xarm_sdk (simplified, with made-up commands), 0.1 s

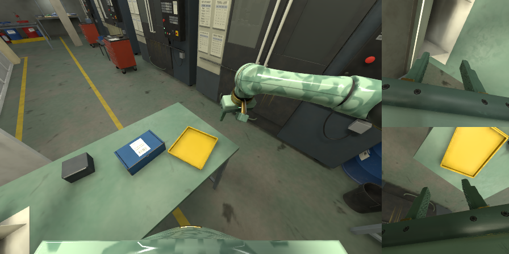R 510 -166 355, 29 3 -96, -12 99 -1, 60. L 133 593 317, -30 29 -91, 70 -58 -42, 58. Base. Head 0 46. Camera 101 0 720, 69 0 -72, 0 -100 0
right.set_servo_cartesian([510.5, -166.1, 354.6, -179.7, 17.0, -173.1])
right.set_gripper_position(464)
left.set_servo_cartesian([133.1, 593.0, 317.3, -155.1, -1.6, 49.3])
left.set_gripper_position(451)
base.move(0.0, 0.0, 0.0)
head.move(0.0, 46.0)

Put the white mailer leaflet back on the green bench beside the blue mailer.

right.set_servo_cartesian([510.3, -166.2, 353.9, -179.6, 16.9, -173.1])
left.set_servo_cartesian([101.6, 635.6, 304.7, -152.3, -1.0, 45.2])
head.move(0.1, 46.0)
